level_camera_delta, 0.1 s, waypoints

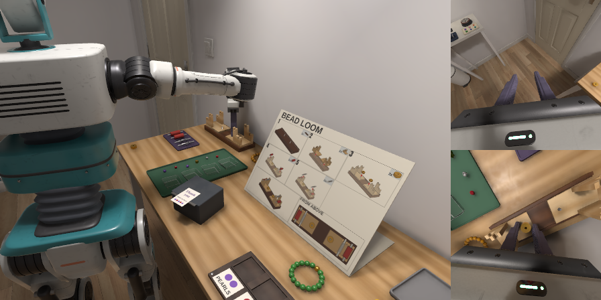R 27 534 1173, 0 100 0, 6 0 100, 35. L -829 272 1090, -2 71 70, 100 0 4, 46. Camera 586, -1 47 88, 100 2 0

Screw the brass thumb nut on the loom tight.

R499500500499422500500 L500500500500500500500
